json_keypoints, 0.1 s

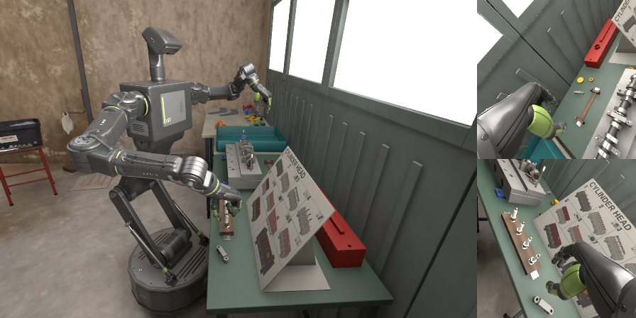R 531 -299 930, 4 2 -100, 45 89 4, 37, tips 15 21 124, 24 72 125, 6 72 125, -10 41 66, -21 39 59. L 410 329 1137, 0 0 -100, -100 -1 0, 20, tips 15 -22 124, 15 -71 126, 7 -43 74, -10 -40 66, -21 -39 59. Base. Camera 822 -855 1403, -38 83 -40, 90 43 3
{"right": {"points": [526.0, -301.3, 1049.7, 518.2, -324.0, 928.8, 543.7, -273.6, 930.9], "thumb": [14.7, 20.8, 124.1], "index": [24.1, 72.4, 125.2], "middle": [6.3, 72.4, 125.3], "ring": [-9.6, 40.6, 65.7], "little": [-21.0, 39.5, 59.5]}, "left": {"points": [410.0, 329.3, 1256.7, 390.2, 328.6, 1136.7, 430.3, 329.0, 1136.8], "thumb": [14.8, -22.2, 124.4], "index": [14.7, -71.4, 125.8], "middle": [6.6, -43.3, 73.6], "ring": [-9.8, -40.1, 66.3], "little": [-21.0, -39.4, 59.2]}, "base": [0.0, 0.0, 0.000]}

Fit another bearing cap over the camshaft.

{"right": {"points": [545.2, -341.3, 1014.6, 532.7, -361.8, 893.6, 562.6, -313.6, 895.7], "thumb": [14.6, 21.0, 124.1], "index": [23.6, 72.3, 124.9], "middle": [6.2, 73.0, 125.4], "ring": [-9.6, 40.6, 65.8], "little": [-21.7, 39.5, 59.6]}, "left": {"points": [410.0, 329.7, 1256.7, 390.0, 328.9, 1136.7, 430.3, 329.3, 1136.8], "thumb": [14.7, -22.3, 124.4], "index": [14.5, -71.3, 125.8], "middle": [6.5, -43.7, 73.1], "ring": [-9.9, -39.9, 65.7], "little": [-21.5, -39.3, 58.7]}, "base": [0.1, 0.0, 0.000]}
